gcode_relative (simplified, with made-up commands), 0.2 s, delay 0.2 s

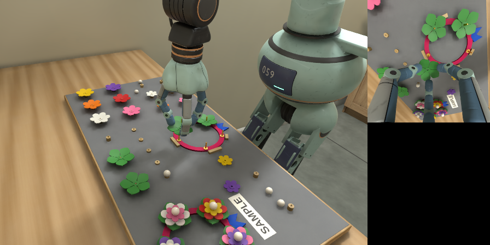R 483 123 88, 1 0 -100, -61 80 0, 37, tips 0 -25 147, 23 14 147, -23 14 146. Base. Camera 752 558 437, -44 -70 -56, -86 50 5

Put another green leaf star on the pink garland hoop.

G91 G1 X-1.4 Y-2.7 Z-9.6 A0.0 B0.0 C0.3 S22.0
